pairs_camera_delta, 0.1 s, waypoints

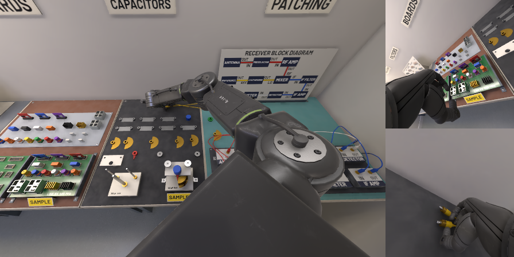R -147 -126 833, 5 49 87, 36 -82 44, 10, tips 15 24 91, 15 56 92, 5 36 63, -8 34 56, -18 33 51. L -513 184 348, -16 65 75, 45 72 -53, 12, tips 14 -22 90, 14 -57 92, 5 -36 62, -8 -34 55, -18 -33 49. Base. Head -42 53. Camera 1443, 0 -60 -80

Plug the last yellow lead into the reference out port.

R: position x=+0 y=+0 z=+1 grip=-3 thumb thumb_x=+0 thumb_y=+3 thumb_z=+0 index index_x=+0 index_y=-3 index_z=+0 middle middle_x=+0 middle_y=+0 middle_z=+0 ring ring_x=+0 ring_y=+0 ring_z=+0 little little_x=+0 little_y=+0 little_z=+0 | L: position x=+0 y=+0 z=+1 rotation rx=-0.4 ry=-0.1 rz=+0.6 grip=+1 thumb thumb_x=+0 thumb_y=+0 thumb_z=+0 index index_x=-1 index_y=-1 index_z=+0 middle middle_x=+0 middle_y=+0 middle_z=+0 ring ring_x=+0 ring_y=+0 ring_z=+0 little little_x=+1 little_y=+0 little_z=+0 | base forward=+0 left=+0 turn_left=+0.0 | head pan=+0.3 tilt=+0.0
